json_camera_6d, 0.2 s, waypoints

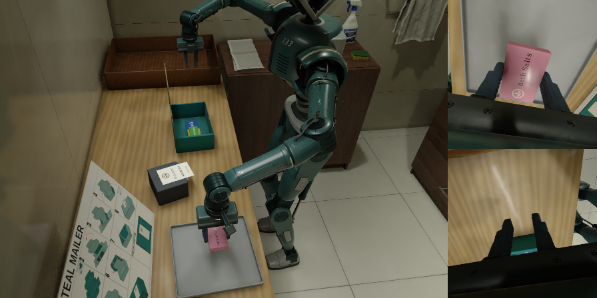R -148 -384 1663, -1 76 66, 98 -12 16, 30. L -21 256 1079, -2 76 65, -98 11 -15, 54. Base. Camera 986, 1 -75 -66
{"right": {"position": [-0.148, -0.384, 1.663], "rotation": [-0.200, -0.643, 0.739, 0.980, -0.125, 0.157], "gripper": 0.030}, "left": {"position": [-0.021, 0.256, 1.079], "rotation": [0.190, 0.643, -0.742, -0.982, 0.112, -0.154], "gripper": 0.054}, "base": [0.000, 0.000, 0.000]}

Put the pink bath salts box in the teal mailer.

{"right": {"position": [-0.148, -0.384, 1.663], "rotation": [-0.200, -0.643, 0.739, 0.980, -0.125, 0.157], "gripper": 0.030}, "left": {"position": [-0.037, 0.116, 1.183], "rotation": [0.184, 0.643, -0.743, -0.983, 0.109, -0.149], "gripper": 0.052}, "base": [0.000, 0.000, 0.000]}
